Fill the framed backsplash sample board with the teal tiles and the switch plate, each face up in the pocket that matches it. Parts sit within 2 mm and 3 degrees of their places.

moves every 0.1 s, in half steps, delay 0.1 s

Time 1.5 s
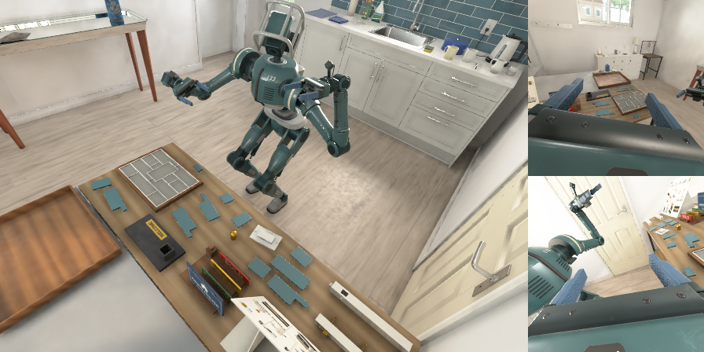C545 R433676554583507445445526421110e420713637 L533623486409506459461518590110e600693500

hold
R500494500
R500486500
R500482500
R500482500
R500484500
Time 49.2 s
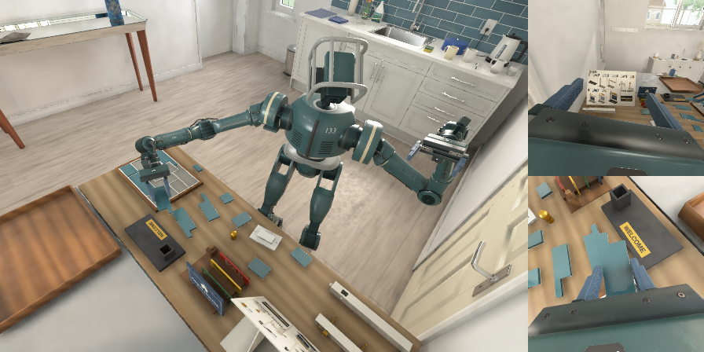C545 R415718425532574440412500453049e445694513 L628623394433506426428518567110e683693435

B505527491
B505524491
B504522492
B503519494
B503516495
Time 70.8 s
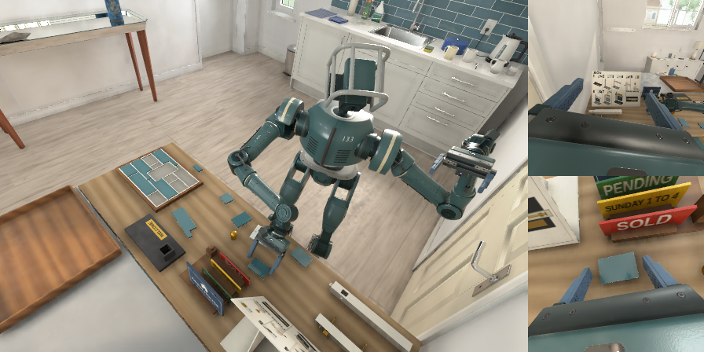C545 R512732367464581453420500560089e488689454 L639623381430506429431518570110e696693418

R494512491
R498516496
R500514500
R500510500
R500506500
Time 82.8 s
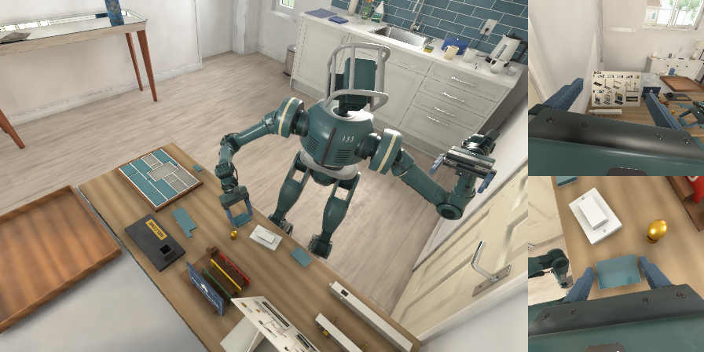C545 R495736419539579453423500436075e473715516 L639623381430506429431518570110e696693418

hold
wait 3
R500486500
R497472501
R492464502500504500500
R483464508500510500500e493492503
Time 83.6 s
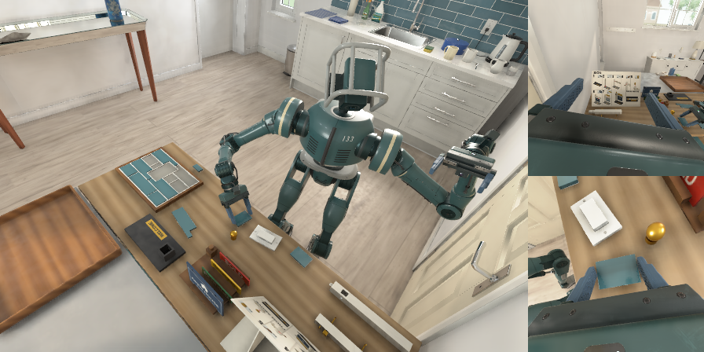C545 R495733419539579453423500436072e472714516 L639623381430506429431518570110e696693418

R462468519500522500500
R439472531500532500500
R417474540500544500500
R400478549500554500500
R393484552500558500500e502472577
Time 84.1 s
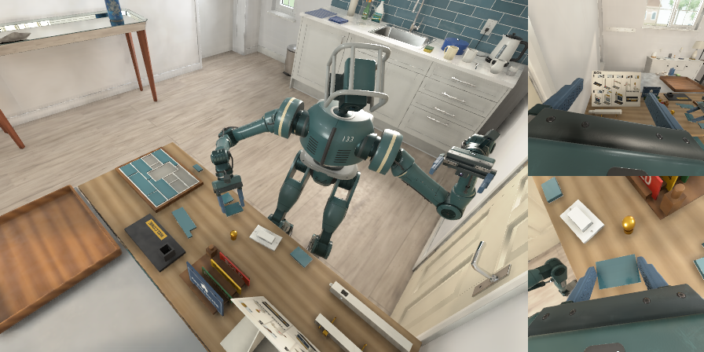C545 R482725425527579445410500456072e470709525 L639623381430506429431518570110e696693418

R389488554500560500500e510482567
R391494555500560500500e516492554
R388496556500562500500e519500545
R388502556500560500500
R388508556500560500500
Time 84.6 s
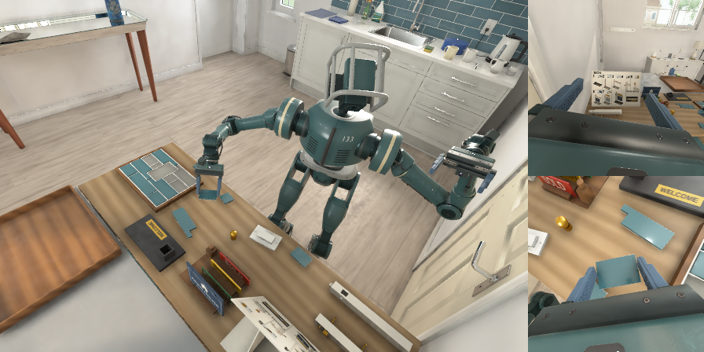C545 R454722439495579438400500508072e473705541 L639623381430506429431518570110e696693418

R388514556500562500500
R393516556501560498500
R406518550501552498500
R424518540500542500500
R448518527502528501500
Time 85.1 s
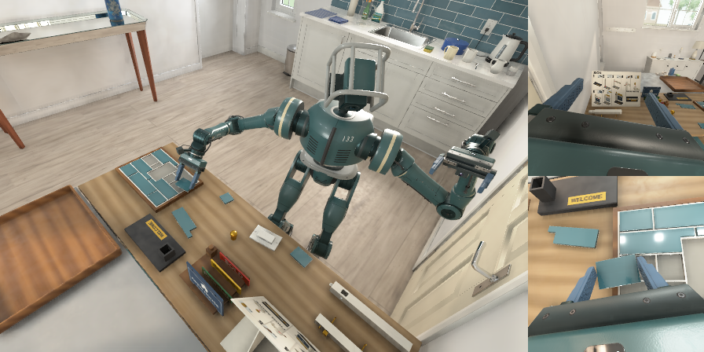C545 R427725453466579449417501556072e476707545 L639623381430506429431518570110e696693418

R472516515502516501500
R490512505
R497508501500502500500
hold
hold
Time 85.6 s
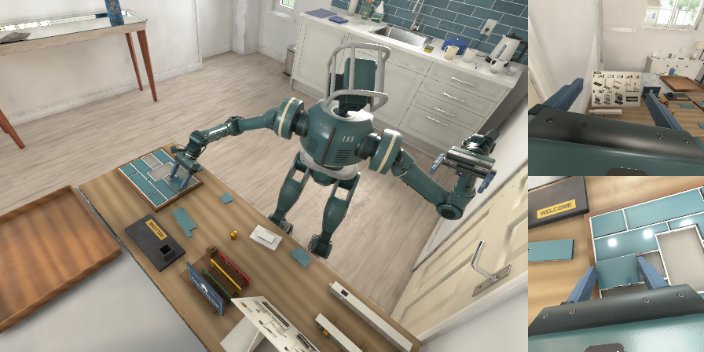C545 R419728457459579455426500567072e477708545 L639623381430506429431518570110e696693418

hold
R503502499
R503504499502500501500
R503506499
R501506498
R501508498
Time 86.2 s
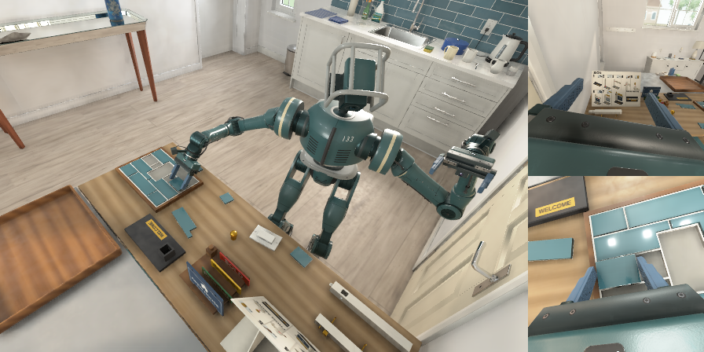C545 R420729457458579455426499567072e477708544 L639623381430506429431518570110e696693418

R500510500
R500510500
R500510500
R500508500
hold
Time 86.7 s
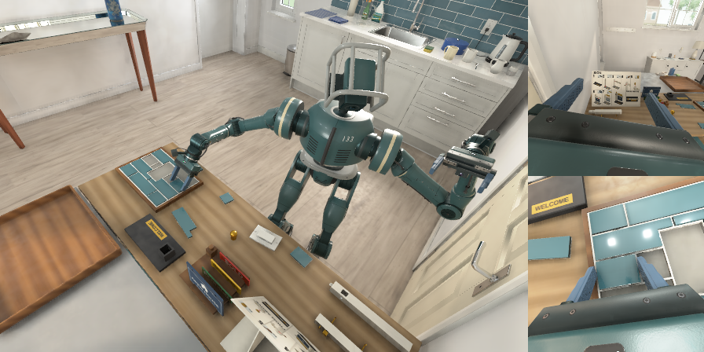C545 R420732457458579455426499567072e477709545 L639623381430506429431518570110e696693418

hold
R500500500500500500510
hold
hold
hold
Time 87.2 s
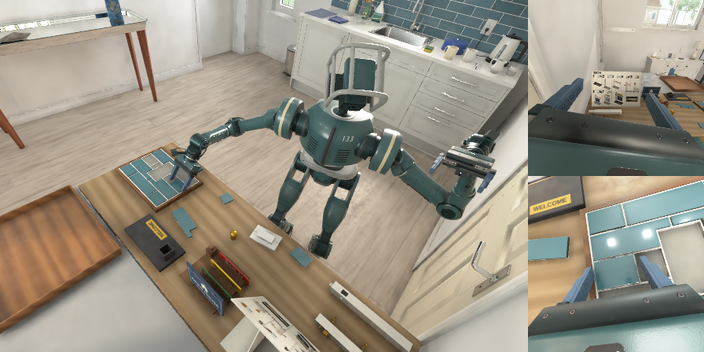C545 R419732457458579455426499568081e478709545 L638623381430506429431518570110e696693418

hold
R505502496
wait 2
R505494496501498498500
R506486494
R510480495498496499500
R514482497500492500480
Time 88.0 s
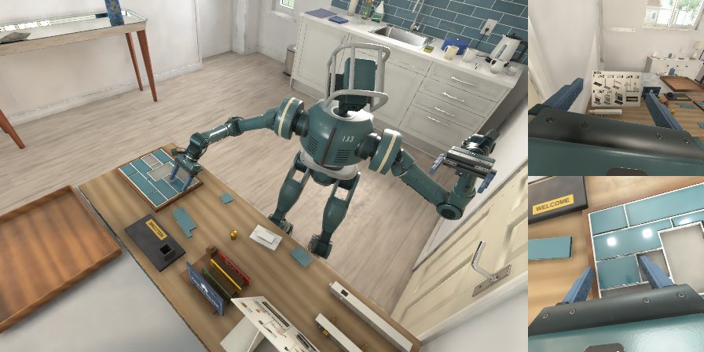C545 R420730456459579455426499567082e477708544 L639623381430506429431518570110e696693418

R526484495500480500500
R543484491500468500500
R564488488500456500500
R577492486500448500500
R581496486501444498500
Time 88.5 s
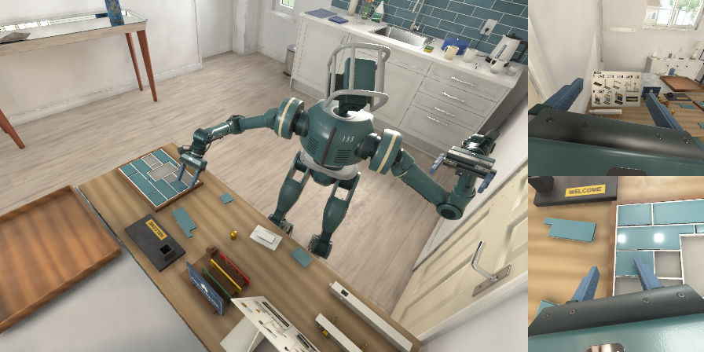C545 R431726454472579446411499545062e478708547 L639623381430506429431518570110e696693418

R584498486501440498500
R585500484500440500500
R585504484500442500500
R584508486501442498500e494498494
R584510486501440498500e490498489
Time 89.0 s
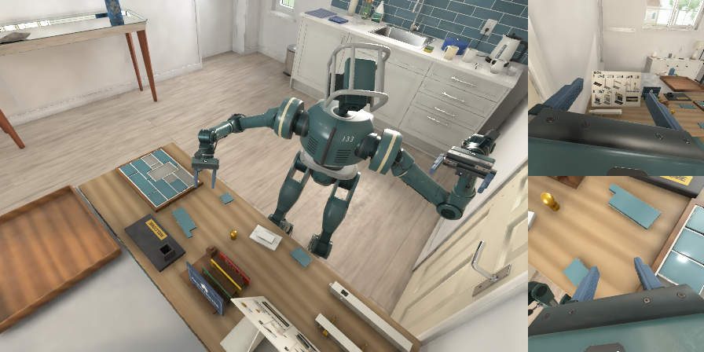C545 R453726450503580440400499494062e479707549 L639623381430506429431518570110e696693418

R583514488500442500500
R580516488500444500500
R569516491500452500500
R555514491500462500500
R536512494501474498500
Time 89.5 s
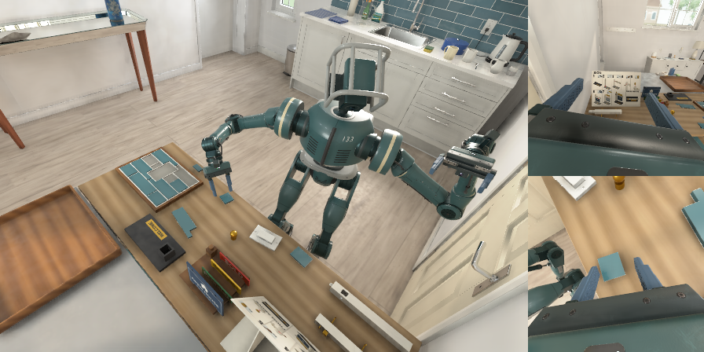C545 R473730447531580448415500448062e475705546 L639623381430506429431518570110e696693418

R520510498501486498500
R507508500500494500500
R503506499
hold
hold
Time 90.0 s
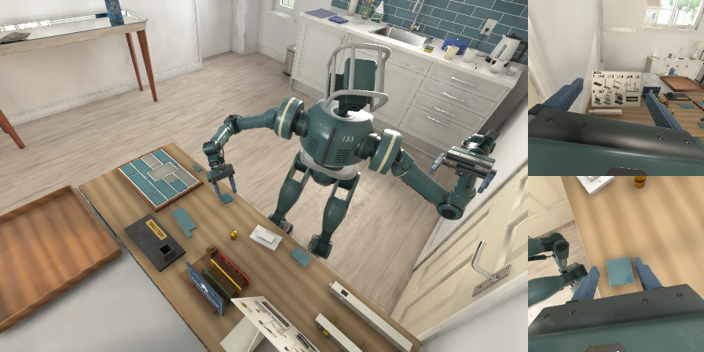C545 R477732447536580452420500440062e474705544 L639623381430506429431518570110e696693418

hold
R497506498
R496512495
R498516496
R498514499
R500510500
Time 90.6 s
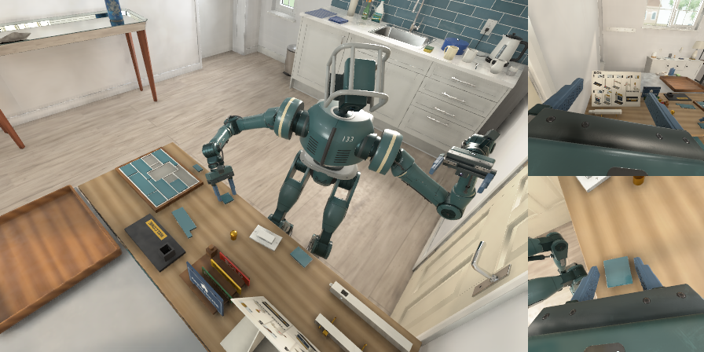C545 R477735446536580452420500440062e474706544 L639623381430506429431518570110e696693418

R500506500
hold
hold
R500500500500500500474
hold
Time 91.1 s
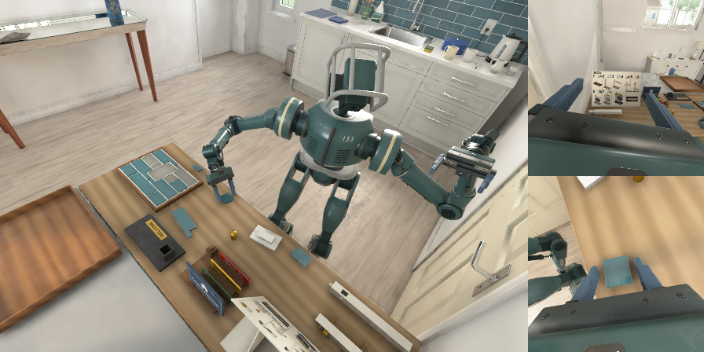C545 R476736446536580452420500440062e475706544 L639623381430506429431518570110e696693418

hold
hold
hold
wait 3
R500484500
R497470501500502500500
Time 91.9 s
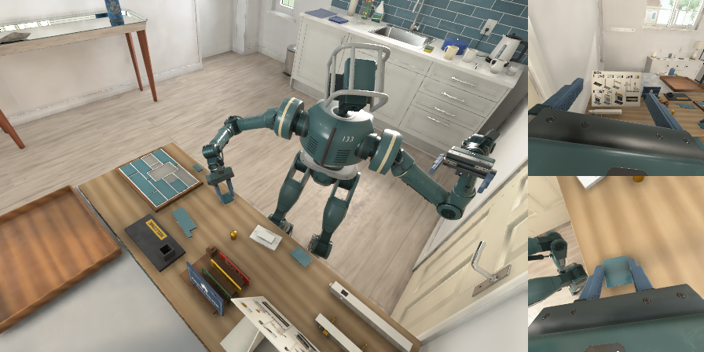C545 R476736446536580452420500440045e475706544 L639623381430506429431518570110e696693418

R490462501500506500500
R480466506500512500500
R454468514500526500500
R431472521500540500500
R409478526501552498500
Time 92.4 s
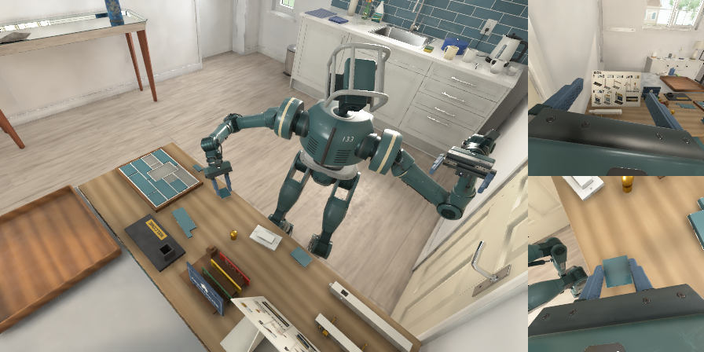C545 R471727448531580448414500448045e474704546 L639623381430506429431518570110e696693418

R394482531500560500500
R387486534500566500500
R387492534500566500500
R389498532500564500500
R387502534502564501500
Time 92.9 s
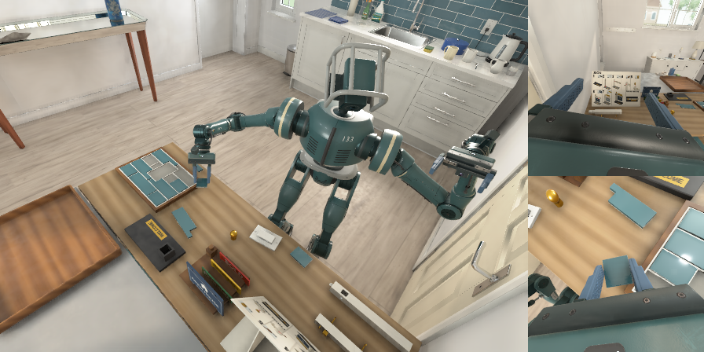C545 R445723456501580440400501499045e478705550 L639623381430506429431518570110e696693418

R387508534502566501500
R390512533499564502500
R401516531499558502500e494502487
R413516526500550500500e491500485
R440516517502536501500
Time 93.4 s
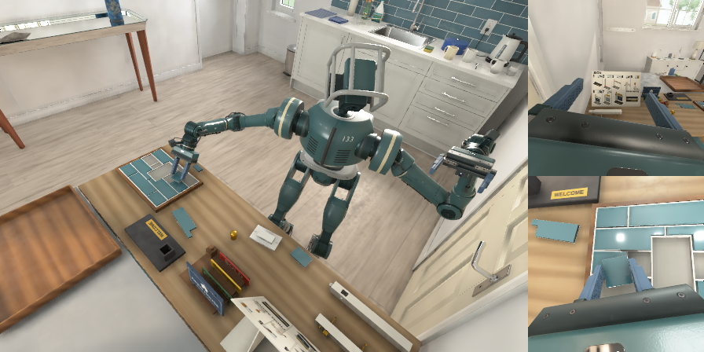C545 R417725465469580448415501552045e477705549 L639623381430506429431518570110e696693418

R466514510501520503500
R485510505499510502500
R494508501
R498504499500500500500
hold
